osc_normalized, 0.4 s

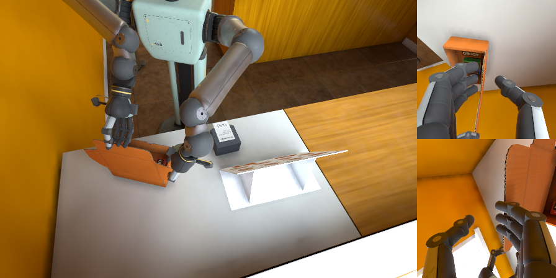R 674 -15 1110, 74 -1 -67, -67 1 -74, 36, tips 0 -30 145, 23 23 146, 0 23 145, -23 23 145. L 673 168 1016, -7 -41 -91, 100 -1 -7, 28, tips 0 24 145, 23 -22 146, 0 -22 146, -23 -22 146. Base. Camera 1002 335 1713, -56 -9 -82, -20 98 4

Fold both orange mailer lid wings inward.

[-0.175, 0.003, -0.047, 0.009, -0.220, -0.001, 0.32, 0.000, 0.000, 0.000, 0.000, 0.020, 0.001, 0.000, 0.022, 0.002, 0.000, 0.023, 0.002, -0.003, -0.001, 0.002, 0.000, 0.000, 0.000, 0.55, 0.000, 0.000, 0.000, 0.000, 0.000, 0.000, 0.000, 0.000, 0.000, 0.000, 0.000, 0.000, 0.000, 0.000, 0.000]
